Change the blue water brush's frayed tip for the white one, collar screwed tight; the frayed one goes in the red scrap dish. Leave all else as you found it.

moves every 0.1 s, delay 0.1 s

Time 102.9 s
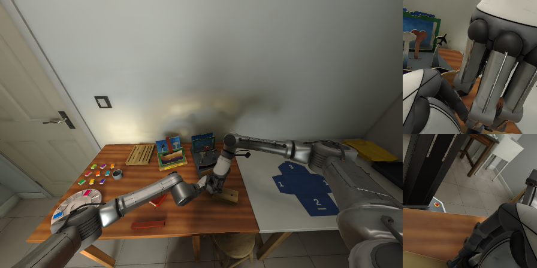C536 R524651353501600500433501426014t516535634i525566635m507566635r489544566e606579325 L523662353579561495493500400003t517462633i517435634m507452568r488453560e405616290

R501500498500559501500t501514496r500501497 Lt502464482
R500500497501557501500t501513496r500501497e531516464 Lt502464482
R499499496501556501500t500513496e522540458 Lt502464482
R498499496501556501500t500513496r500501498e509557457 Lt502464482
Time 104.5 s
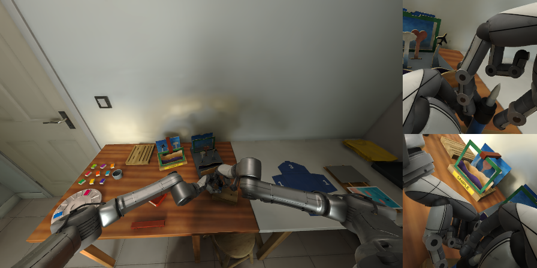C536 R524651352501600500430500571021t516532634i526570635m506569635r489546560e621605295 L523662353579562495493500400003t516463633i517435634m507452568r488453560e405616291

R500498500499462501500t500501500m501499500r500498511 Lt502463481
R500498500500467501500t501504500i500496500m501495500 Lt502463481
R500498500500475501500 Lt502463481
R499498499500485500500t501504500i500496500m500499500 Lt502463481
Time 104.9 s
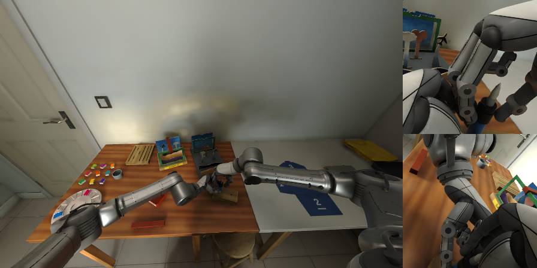C536 R524651352500600501403500523019t516533634i526569635m507568636r489543570e624585306 L523662353579561495493500400003t516463633i517435634m507452568r488453560e405616290

R499498498499494500500t500501500i499500500m500498499 Lt502463481
R499498499499505500500t500506498i499498499m500496498r500500498 Lt502463481
R500499499500515500500t501512496i499495498m500493497r500500497 Lt502463481
R499500498500525500500t501512496r500500497 Lt502463481
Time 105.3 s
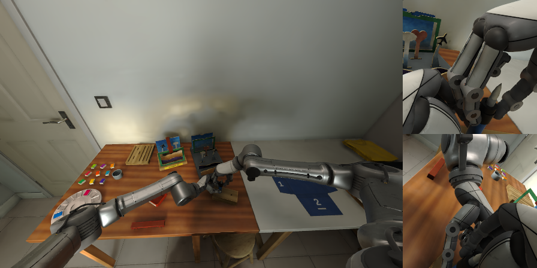C536 R524651353500600500401500517017t516535634i525568635m507567635r489544571e624584307 L523662353579561495493500400003t516463633i517435634m507452568r488453560e405616290

R499500497500533500500t501512496i499494498m499492497r500500497 Lt502463481
R499499498500537500500t500512496r500500497 Lt502463481
R498498498501539500500t500511496r500500497 Lt501463481
R498499498501539499500t500511496r500500497 Lt501463481
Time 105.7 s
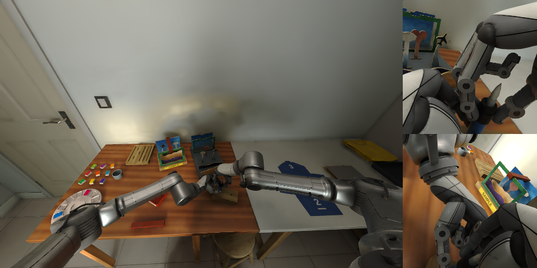C536 R524651352500600499417500556014t516536633i525567635m506566635r489544567e624596299 L523662353579561495493500400003t516463633i517435634m507452568r488453560e405616290

R498499498501538499500t500510497i499495499m500494498 Lt501463481
R499499498501533499500t500504499i500498499m500498499r500501500 Lt501463481
R499499499501526500500t500500501i500501500m500501500r500500502 Lt501463481
R499499499501509500500t500499500 Lt501463481
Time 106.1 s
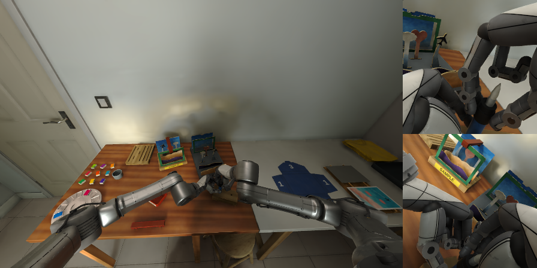C536 R524651352499600500456500590015t516536633i525567635m506567635r489544564e616613293 L523662353579561495493500400003t516463633i517435634m507452568r488453560e405616291

R500499499500491499500i500501500 Lt501463481
R501499499500476499500t500499500i500501500m500501500 Lt501463481
R501499500500468500500t500498500i500502500m500502500 Lt501463481
R500498500500463500500i500502500m500503500 Lt501463481
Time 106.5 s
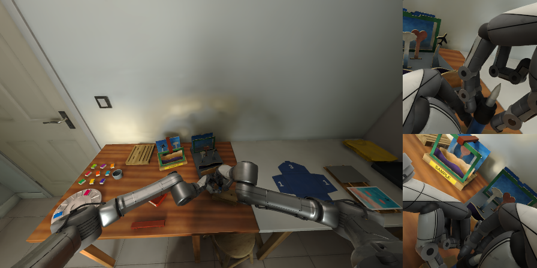C536 R524651352500600500451500587018t516534633i526569635m506568635r489544566e617611293 L523662353579562495493500400003t516463633i517435634m507452568r488453560e405616291

R499498500500462500500t500499501m500499500r500500506 Lt501463481
R499498500500467501500t500503501i500497501m500495500 Lt501463481
R500498500500475501500r500500504 Lt501463481
R500497499500485501500i500496500 Lt501463481
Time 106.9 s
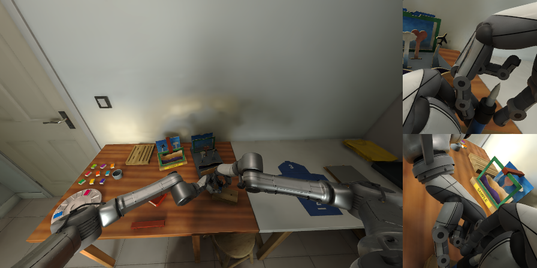C536 R524652353501600500415501552020t516533634i526571635m506568635r489544571e624595300 L523662353579561495493500400003t516463633i517435634m507452568r488453560e405616290

Rt500503499i500499499 Lt501463481
R499499498500505500500t501509497i499496498m500496498r500500498 Lt501463481
R499499498500515500500t501512496i499495498m500494497r500500497 Lt501463481
R499499498500525500500t501510497r500500497 Lt501463481
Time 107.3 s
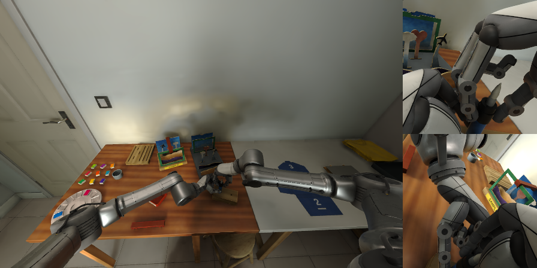C536 R525651353500600500410500543016t516536634i526568635m506567636r489544571e625591302 L523662353579561495493500400003t516463633i517435634m507452568r488453560e405616290

R499499498500533500500t501511497i499495499m500493497r500500497 Lt501463481
R499499498500537500500t501513496i499494499r500500497 Lt501463481
R498499498501538500500t501515495i499493498m500492496r500500497 Lt501463481
R498499498501533499500t501514495r500500497 Lt501463481
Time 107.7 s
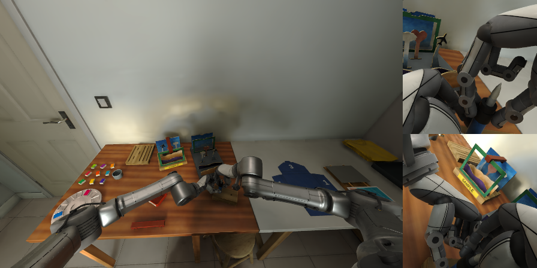C536 R524651352499600499435500576014t516537634i525568635m507566635r489544567e621605295 L523662353579561495493500400003t516463633i517435634m507452568r488453560e405616291

R499499499501526499500t501514496r500501497 Lt501463481
R499498499500516499500t501514496r500501497 Lt501463481
Rt501514495r500501497 Lt501463481
Rt500510497i499496499m500494498 Lt501463481
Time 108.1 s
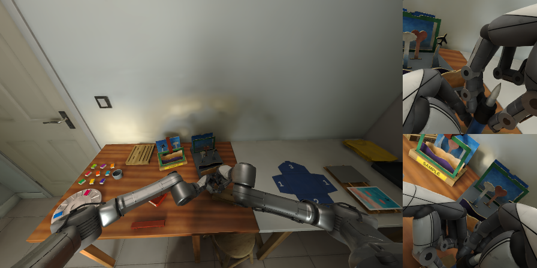C536 R524651352499600500468500595014t516537634i526567635m507566635r489545563e613617292 L523662353579561495493500400003t516463633i517435634m507452568r488453560e405616291

Rt500510497r500501498 Lt501463481
Rt500508498m500495498 Lt501463481
Rt500503499i500498500m500498499r500501500 Lt501463481
R499498499t500500499i500500499m500500499r500499501e501496504 Lt501463481
R499498499500493500500t500499500i500501500 Lt501463481
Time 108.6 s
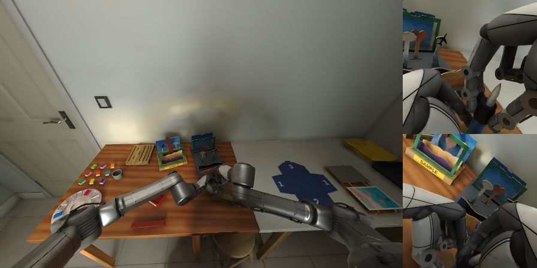C536 R524651352500600500469500595015t516536634i526568635m507567635r489546560e612617292 L523662353579561495493500400003t516463633i517435634m507452568r488453560e405616291

R500499500500485500500m500501500 Lt501463481
R500499500501477500500i500501500 Lt501463481
R500499499501471500500t500498500i500502500m500502500 Lt501463481
R500499499500467501500t499497500i500504500m500504500 Lt501463481
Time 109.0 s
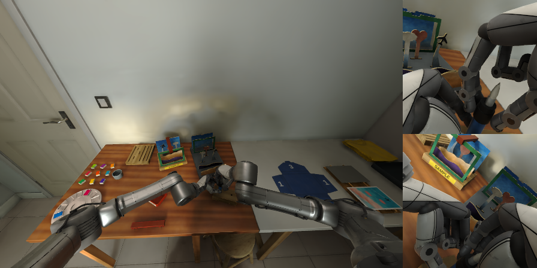C536 R524651353500600500451500587018t516534634i526570635m507568635r489545561e617611294 L523662353579562495493500400003t516463633i517435634m507452568r488453560e405616291

R500498500499467501500t500501500i500499500m500501500r500499508 Lt501463481
R500498500500471501500t501504500i500495500r500499510 Lt501463481
R500498500500477501500i500495500m499500500 Lt501463481
R500499499500486500500i500495500m500501500 Lt501463481
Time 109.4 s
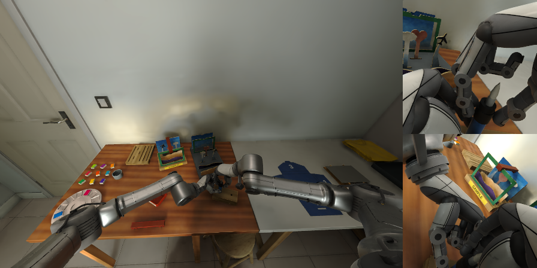C536 R524651353500600500416500554018t516535634i526569636m507570635r489543569e624594300 L523662353579561495493500400003t516463633i517435634m507452568r488453560e405616290

Rt501507498i499497499m500496499 Lt501463481
R499499499500504500500t502517494i498492497m500491497r500500497 Lt500463481
R499499499500512501500t503526490i498488495m499487495 Lt500463481
R499499498500517500500t502523491m499490496r500500497 Lt500463481
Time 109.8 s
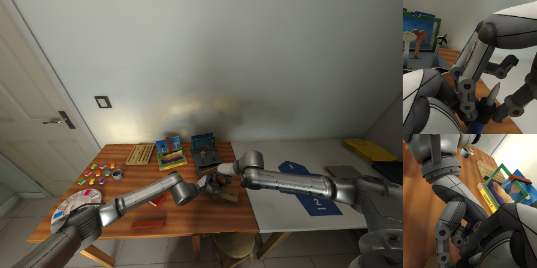C536 R525651353500600500414500551015t516537634i525568635m507567635r489544569e624595300 L523662353579561495493500400003t517463633i517435634m507452568r488453560e405616290

R499499498500518500500t501516494i499490497m500494497r500500497 Lt500463482
R499499498500518500500t501518493m500494497r500500497 Lt500463482
R499499499500518500500t501518494i498490497r500500497 Lt500463481
R499499499500518499500t501518494r500501497 Lt500463481
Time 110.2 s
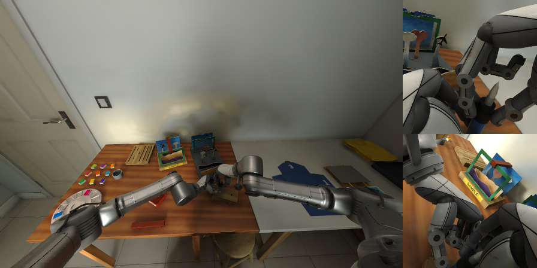C536 R524651353499600500428500569014t517538633i526568635m506567634r489544566e623601296 L523662353579561495493500400003t516463633i517435634m507452568r488453560e405616291

R499499498500517499500t501515495m500494498r500501497 Lt500464482
R499498498501517500500t501518493i498489496m500493497r500501497 Lt500463482
R499499499501518500500t501516494i498490497m500494498 Lt500463482
R499499499500518499500t501517494r500501498 Lt500463481
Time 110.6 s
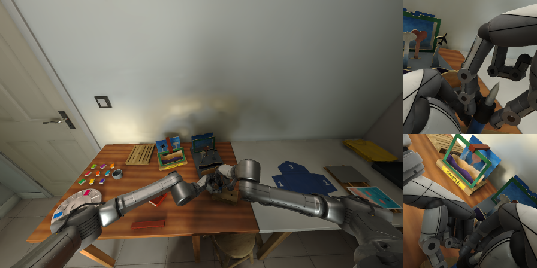C536 R525651352499600500447500585014t516538634i526568635m506567634r489545562e618610294 L523662353579561495493500400003t517463633i517435634m507452568r488453560e405616291

R498499499500517499500t501520493i498489497m500492497e484514502 Lt500464481
R499499499500512499500t501520493r499501499 Lt500464481
Rt501521492i498488496m500491496 Lt500464482i507538479
Rt501521492 Lt500464482
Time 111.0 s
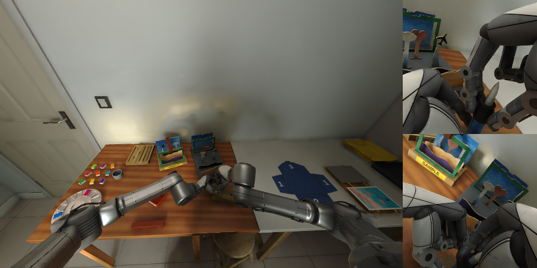C536 R524651352500600500469500595014t516538634i526568635m507567634r489546560e613616293 L523662353579561494493500400003t517462633i517435634m507452568r488453560e406616291

Rt501524491i497486496m500490496 Lt500464482
Rt501521492i497488496m500491496 Lt500464482
R499498499t500509498i499495499m500496499 Lt500464482
Rt500499500i501500500m499500500 Lt500464482
